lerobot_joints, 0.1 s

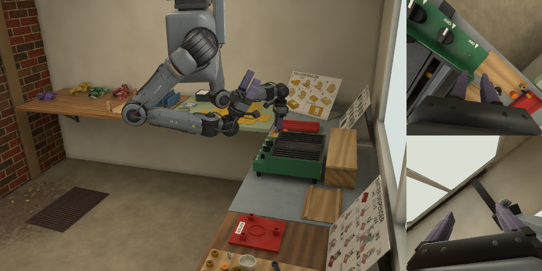R joints -53 -1 -4 136 -12 70 -3, 233 -201 597, 45 2 89, -19 98 7, 94. L joints 2 3 29 90 -19 -96 4, 392 441 160, -6 4 -100, -24 97 6, 31. Torso joints 753. Base. Camera 191 -1574 932, -10 92 -38, 99 9 -5
{"right_j1.pos": -53.1, "right_j2.pos": -1.1, "right_j3.pos": -4.4, "right_j4.pos": 135.7, "right_j5.pos": -11.9, "right_j6.pos": 70.2, "right_j7.pos": -3.2, "right_grip.pos": 100, "left_j1.pos": 2.0, "left_j2.pos": 3.4, "left_j3.pos": 28.8, "left_j4.pos": 90.0, "left_j5.pos": -19.0, "left_j6.pos": -95.5, "left_j7.pos": 3.7, "left_grip.pos": 32, "t1.pos": 752.8, "forward.pos": 0.0, "left.pos": 0.0, "turn_left.pos": 0.0}

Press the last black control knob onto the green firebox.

{"right_j1.pos": -53.0, "right_j2.pos": -1.2, "right_j3.pos": -4.4, "right_j4.pos": 135.7, "right_j5.pos": -11.9, "right_j6.pos": 70.2, "right_j7.pos": -3.2, "right_grip.pos": 100, "left_j1.pos": 7.8, "left_j2.pos": 8.9, "left_j3.pos": 27.9, "left_j4.pos": 81.0, "left_j5.pos": -12.8, "left_j6.pos": -95.0, "left_j7.pos": 10.5, "left_grip.pos": 32, "t1.pos": 752.9, "forward.pos": 0.1, "left.pos": -0.1, "turn_left.pos": 0.0}
